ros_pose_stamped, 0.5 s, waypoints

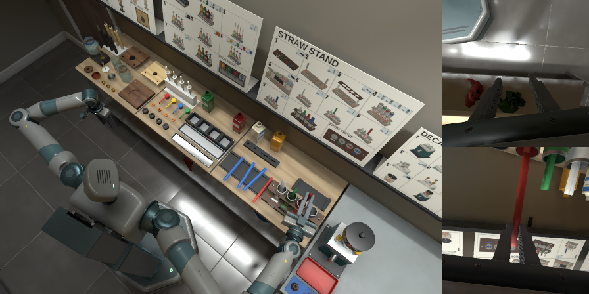R 462 -726 284, 99 0 -14, 0 100 0, 13. L 423 425 85, 0 0 -100, 0 100 0, 55. Base. Camera -37 -578 1488, 40 22 -89, 46 -89 -2
right_pose: {position: {x: 0.4624, y: -0.7262, z: 0.2843}, orientation: {x: 0.001, y: 0.756, z: -0.001, w: 0.654}}
right_gripper: {position: 0.0133}
left_pose: {position: {x: 0.4232, y: 0.4252, z: 0.0849}, orientation: {x: 0.001, y: 1.000, z: 0.001, w: 0.000}}
left_gripper: {position: 0.0552}
base: {forward: 0.0000, left: 0.0000, turn_left: 0.000}

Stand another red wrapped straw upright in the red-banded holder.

right_pose: {position: {x: 0.4717, y: -0.7255, z: 0.2203}, orientation: {x: 0.001, y: 0.761, z: -0.001, w: 0.649}}
right_gripper: {position: 0.0003}
left_pose: {position: {x: 0.4224, y: 0.4257, z: 0.0850}, orientation: {x: 0.001, y: 1.000, z: 0.000, w: 0.001}}
